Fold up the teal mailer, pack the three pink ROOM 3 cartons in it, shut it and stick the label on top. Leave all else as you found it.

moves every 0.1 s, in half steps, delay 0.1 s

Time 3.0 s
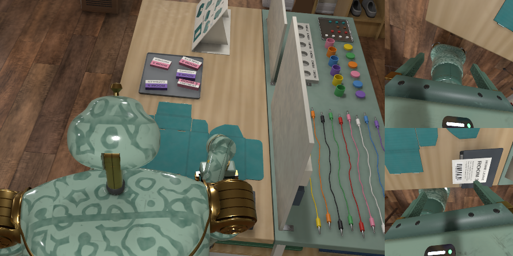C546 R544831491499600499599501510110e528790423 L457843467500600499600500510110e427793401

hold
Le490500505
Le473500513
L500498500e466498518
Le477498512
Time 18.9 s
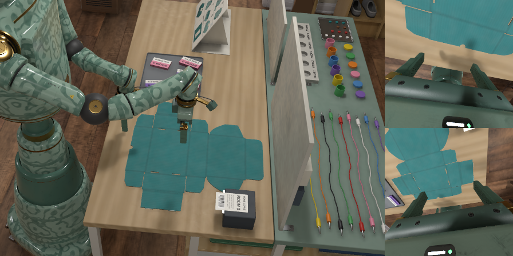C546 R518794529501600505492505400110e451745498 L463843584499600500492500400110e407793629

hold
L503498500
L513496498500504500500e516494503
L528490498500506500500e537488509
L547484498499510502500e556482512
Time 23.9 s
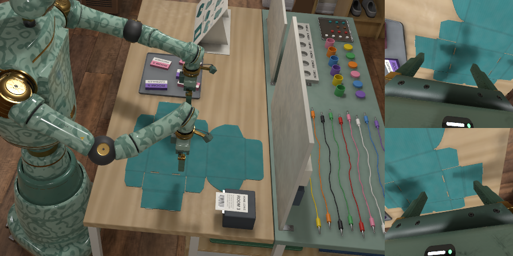C546 R518834529500600505492505400110e454787491 L524834607499600495492495400110e466786651

R499538502e508540488 L499538502e509540511
R498538499e509540487 L498538499e509540511
R498540499e509540487 L498540499e511540512
R500538500e510538485 L499538502e511538512
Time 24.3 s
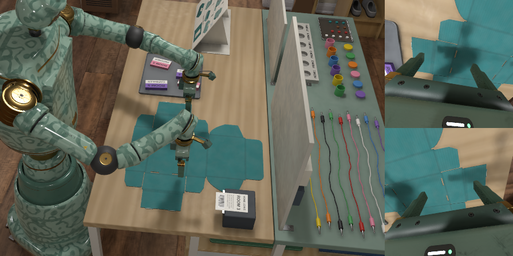C546 R518842529500600505492505400110e456796489 L524843607499600495492495400110e467795654

R499534502e512532484 L499534502e512534513
R497526500e513528482 L498526499e514528515
R498514499e510516485 L500514500e512516513
R498504499e506502490 Le506504508
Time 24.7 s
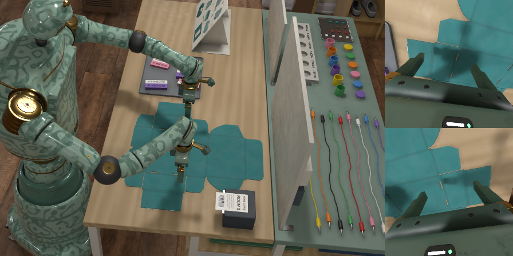C546 R518849529500600505492505400110e458802485 L524850607499600495492495400110e470801657

hold
R497500500
L497502500
hold
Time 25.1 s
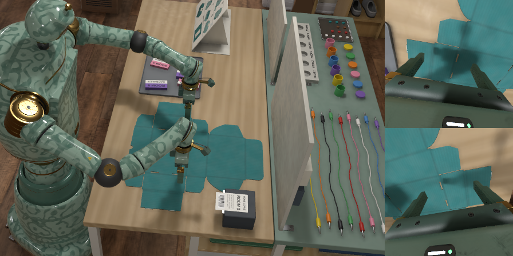C546 R517849529500600505492505400110e459801484 L524849607500600495492495400110e470800657

R500504500500500500480 L500504500500500500480
R515524498 L514524499
R535550496 L534550498
R545566497500498500500 L545564497
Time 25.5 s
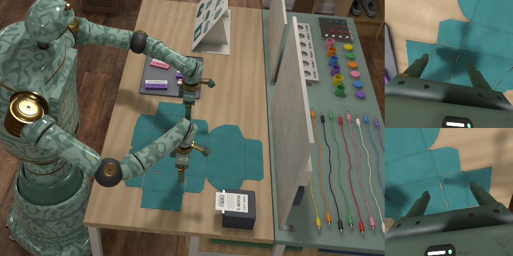C546 R519851529500600505492505400090e459802486 L525851607499600495492495400090e470801656

R547566498 L545566497
R535558499 L534558498
R524546500 L523546498
R513536501 L513534498
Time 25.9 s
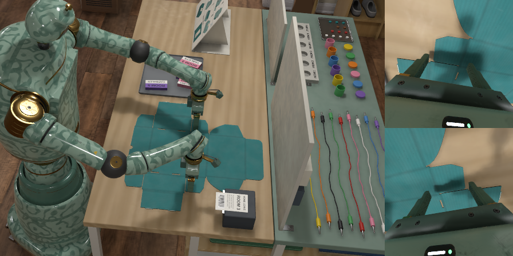C546 R528865529499600505493505400090e461804497 L534865606499600495492495400090e472804645

R506526502 L505526497
R502516501 L500516497
hold
hold
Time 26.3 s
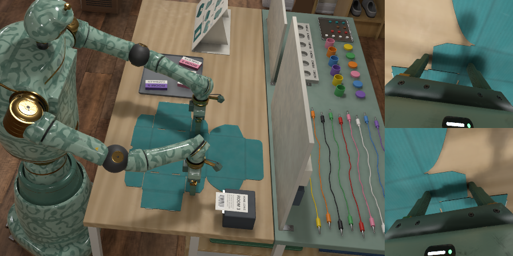C546 R530869529501600504493504400090e462805502 L535869606500600496492496400090e472805640

R501508511 L499508489
R501506520 L499504480
R501504520 L499504480494498500500
R501502514 L498502487
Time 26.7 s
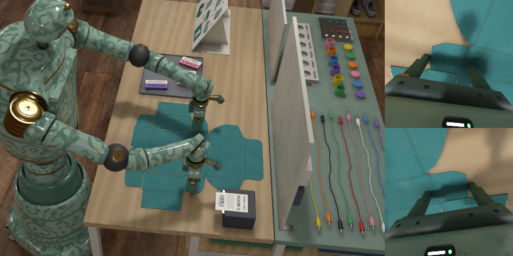C546 R530869530500600503493503400091e463805503 L535869604500600497492497400091e472805639

R501494508 L498494490
R501482511 L498482490
R501468514 L498466487
R499456520 L496456480
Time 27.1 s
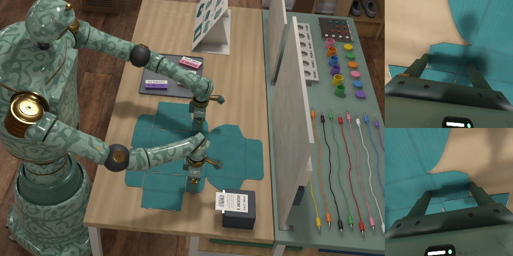C546 R530868530500600504492504400091e463804503 L536868604500600496493496400091e472805640

R501448530 L495450469
R501452535 L495452466
R499488510 L498488490
R497532479 L500532521
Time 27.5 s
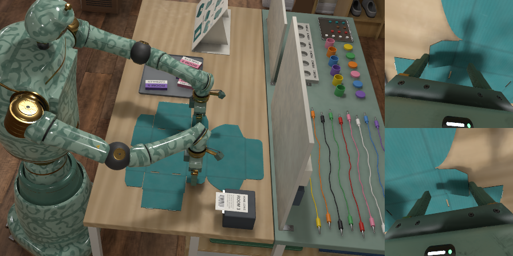C546 R530858534500600503493503400091e464801502 L535858600500600496493496400091e473801640

R497558470 L503556530
R497552482 L501554520
R498526499 L499526502497500500500
R499498513504500498495 L496498486494500500495
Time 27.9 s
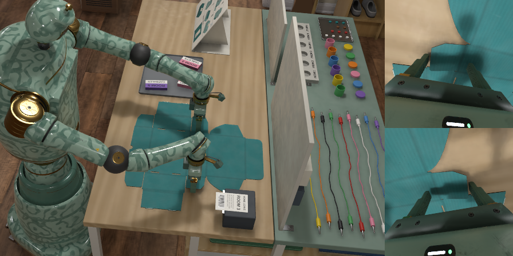C546 R530867529500600505493505400090e462805501 L536867605499600495493495400090e472805641

R500468518515500498500 L497468482486500501500
R500450518524500497480 L497450482477500502482
R499444526528500498500 L497444476473502500500
R501452535528498498478 L495452466472502502478
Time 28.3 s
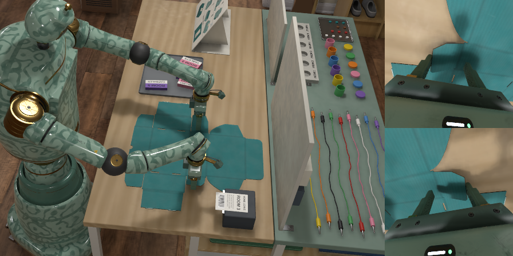C546 R530860532502599516493516402071e461804497 L535861602499599484493484402071e472804645

R502464531525500498500 L497464470473500503500
R501476535525500498490 L495476466475500502490
R502494549523500498500 L492492451477500502500
R505508565520500499500 L494508437480500501500
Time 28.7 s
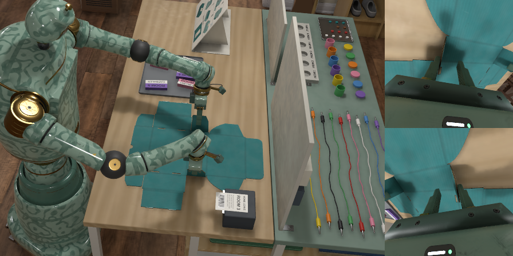C546 R530854539503594534493534406040e461805496 L535855595498594466493466406040e471805646

R505524565514500499500 L494524434486500501500
R504536554 L493536444
R501542538503500500500 L494542461497500500500
R500544524 L498542477
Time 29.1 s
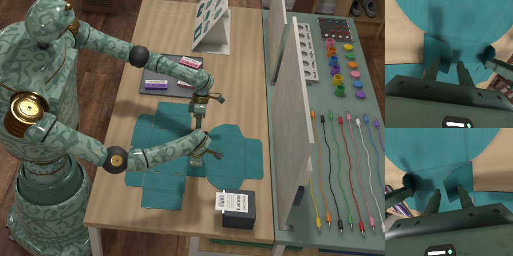C546 R531859551503591541493541409040e462806503 L534859584497591459493458409040e471807640

R499534510 L499534492
R499524504 L498524496
hold
L498514499
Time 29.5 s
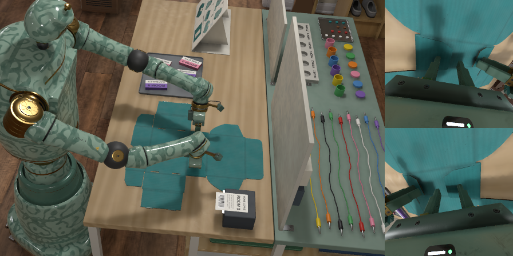C546 R531865554503591542494542409040e462807508 L534865581498591458493458410040e471808635

hold
hold
R499480489 L499480510
R498446475500500500500e498488456 L500446524e507484541
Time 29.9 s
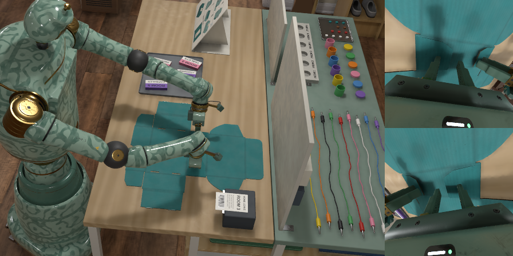C546 R531864553503591541493541409040e462807507 L534864581497591458493458409040e471809636

R497420452492500501500 L503420548508500499500
R487416439483500501540 L497416564520500499540
R466432436473500503540 L476432570528500498540
R439452442468500504540 L452450567533500499538
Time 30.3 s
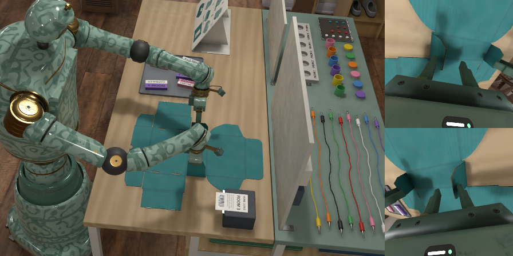C546 R529849542502595531493531405070e462802495 L532849593498595470493470405080e472802648

R410474454469500502520 L421474561531500498500
R390496465473500503500 L397496554525500498500
R381516476479500503500 L387518545521500500500
R384526484485500502500 L386528536516500500500
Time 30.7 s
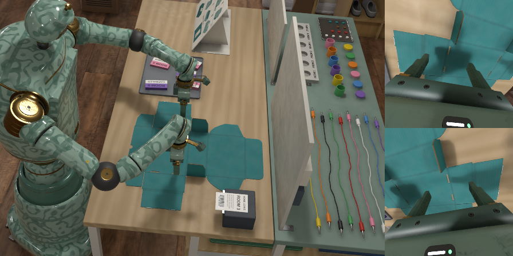C546 R508847534502599512493512401090e454804478 L513847604500599488493488401090e467802665

R384536490489500504500 L386536528510500501500
R383542494 L387540523506500502500
R384544497495498503500 L385544522504500501500
R391540498e455526469 L394540519504500501500e456524541
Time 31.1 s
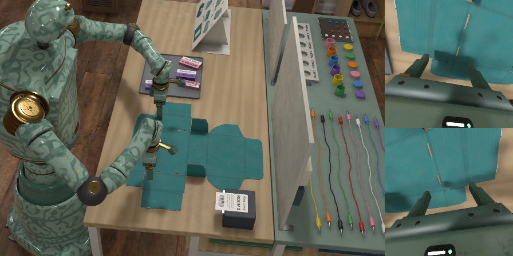C546 R487854533502600507493507401090e447806470 L493854608501600493493493400090e460804674

R429526499 L430526513
hold
hold
R500500500
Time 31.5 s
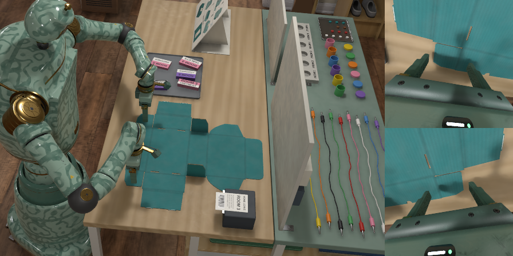C546 R475858532501600505493505400090e441810465 L481858610500600495493495400090e454807680

R497504500 L497504500
R496534505500502500500 L497534500
R496564507 L497564500500502503500
R496558507 L497558500
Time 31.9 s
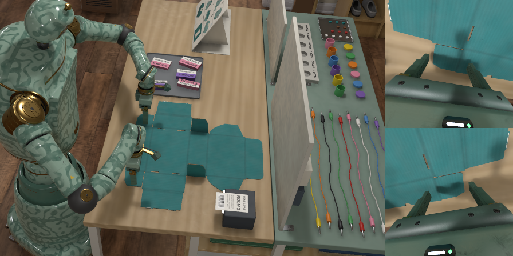C546 R475865533500600505492505400090e439814467 L480865610499600495492495400090e452811679

R499532507500500500500 L498532496
R501512511 L499512489
R501506517 L498504485
L498504485
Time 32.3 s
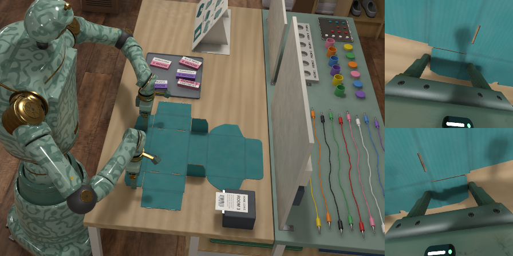C546 R474869535500600503492503400090e440816469 L480869609499600496492496400090e452813677

R501502511 L501502490
R501494511 L499492492
R501482511 L498482490
R501466514 L498466487
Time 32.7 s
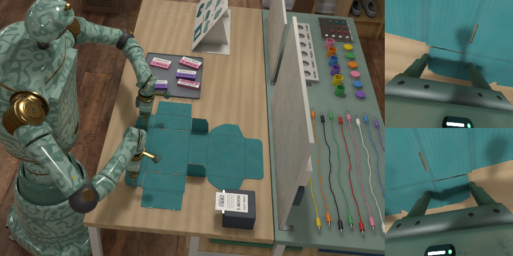C546 R475868535500600503492503400091e440815469 L481868609499600497492497400091e453812677

R497456519 L496456480
R499450531 L495450469
R500454534 L495454466
R499488510e499504502 L497490492
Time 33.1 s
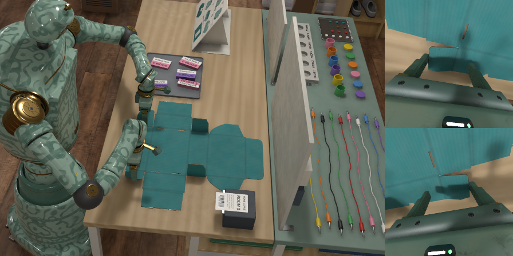C546 R475858538500600503492503400091e446810471 L480858605499600497493497400091e458807675

R497532479 L500532521
R497556470 L501554530e459534523
R496554480 L500554518
R497526497503500500500 L499528502496500499500
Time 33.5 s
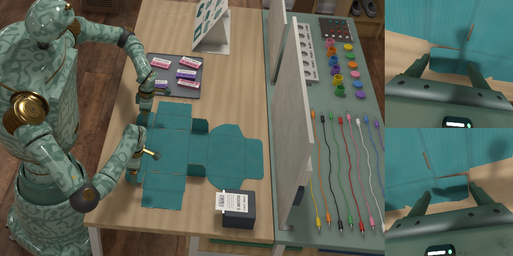C546 R475866534500600505492505400090e441814468 L480866609499600495492495400090e453811678

R501498511506500500495 L498498487494500500495
R501468520515500498500 L497468482486500501500
R500450521524500497484 L497450482477500502480
R499446526527500497500 L495444475472500502500
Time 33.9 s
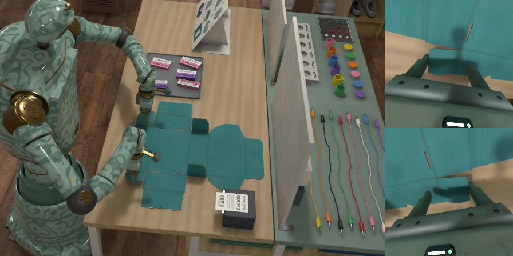C546 R475864535501599511492511401075e439815467 L481864609499599490493490401074e451812679

R500454534527500500478 L494454468472500505479
R503462530525500498500 L498464472473500503500
R502476534525500498490 L498476466475500502490
R502494549523500498500e490530518 L494492449477500502500
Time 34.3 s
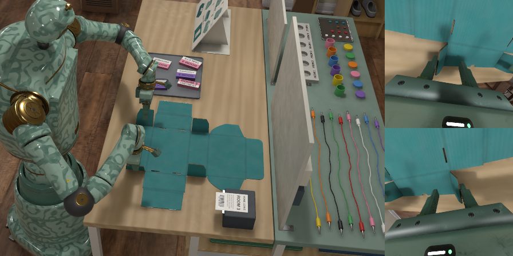C546 R475854543502595532492532406040e437814464 L480854601497595468493468406040e449810683

R503510564520500499500 L493508435480500501500
R505524565514500499500 L494524437486500501500
R504536556508500499500 L493536444
R503542540 L496542462497500500500
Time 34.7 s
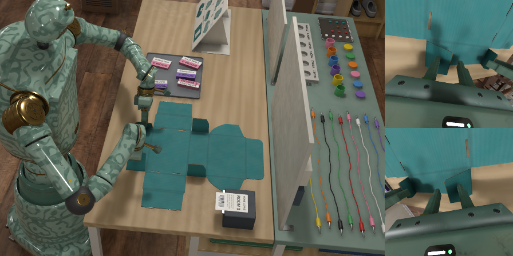C546 R476859556503591541492541409040e437822473 L479859588496591459493458409040e450817675

R500544521 L496542478e487532478
R501534508 L497534492
R500522503 L498522496
R500516503 L501514498
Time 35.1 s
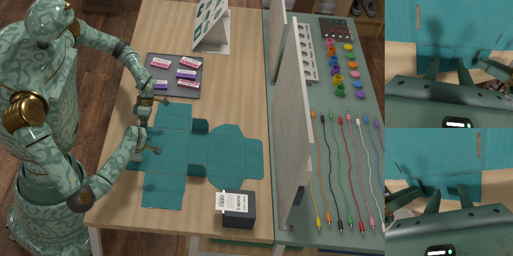C546 R476865559503591542493542409040e436825475 L478865585496591458493458410040e448821672

hold
hold
R498480490 L502478510
R497446476500500500500 L502444525500500500500
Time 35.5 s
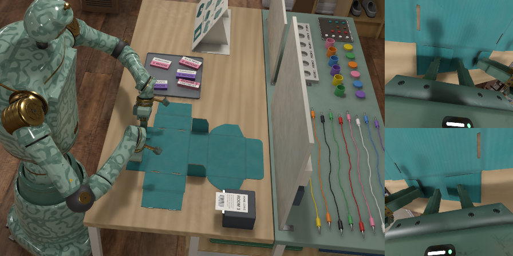C546 R476864558503591541492541409040e436824475 L478864586496591459493458409040e449821673

R497422455493500499500 L505422546508500499500
R494418437483500501520 L506418563518500497520
R503430426473500503500 L516432573527500497500
R514448422469500505526 L528450575531500498536
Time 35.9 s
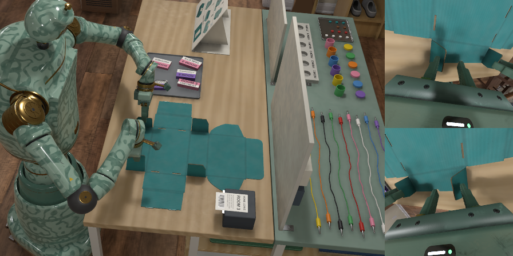C546 R476848546503595531492531405060e441811467 L480848598498595469493469405060e453808680

R528468416473500503500e515448476 L542470579527500500500
R538486411479500503500e498468475 L554486581521500500500
R545500409482500503500e491478477 L561500582518500500500
R549510410485500502500 L564512579517500499500
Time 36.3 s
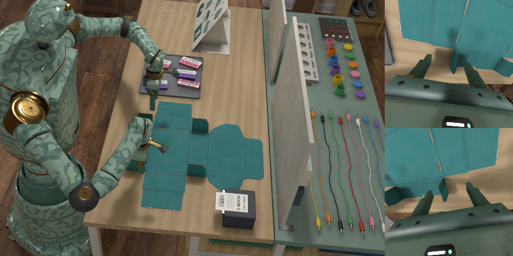C546 R484845528501599515492515401078e442803461 L491845615498599485493485401078e455799684

R551530417486500501500 L566530571513500498500
R553544427490500499500 L565544562510500498500
R555556434490500499500 L566556555510500498500e500528484
R553556442490500499500 L560558547510500498500
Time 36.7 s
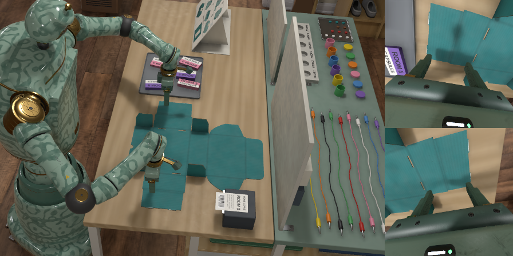C546 R494852513500600508492508401078e441803460 L503852627498600492493492401078e454800684

R532538464 L538538530
hold
hold
hold
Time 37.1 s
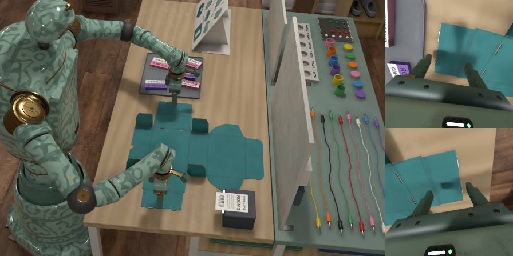C546 R500858507500600504492504400078e441806462 L510858633499600495492495400078e455804681

R505538504500498500500 L501538498
R508568507 L503570500
R503562508 L501562498
R502532507 L500532494
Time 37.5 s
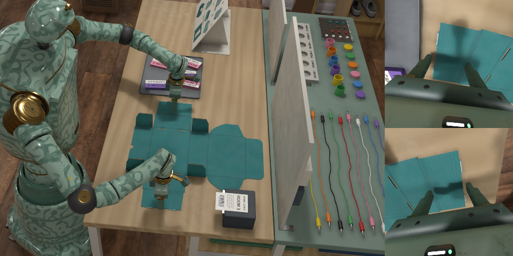C546 R501868508499600504493504400078e440811466 L510869632499600495492495400078e454809679

R498512511500500497500 L496512486
R500504516 L496506480
R500504516
L498504490
